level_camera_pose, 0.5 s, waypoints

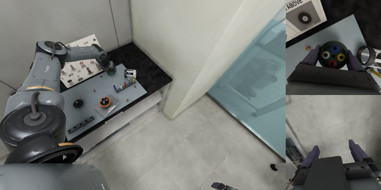R 414 787 -142, 0 100 0, 58 0 -82, 94. L -277 753 696, 1 94 35, 100 -1 -3, 77. Base. Head 55 59. Camera 1624, 0 86 51, 100 0 0
R603697215500600500558500418094 L431688424501594535600499497077 B500500500 E500500

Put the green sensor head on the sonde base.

R604697214500600500558500418094 L430671382484594531588500547067
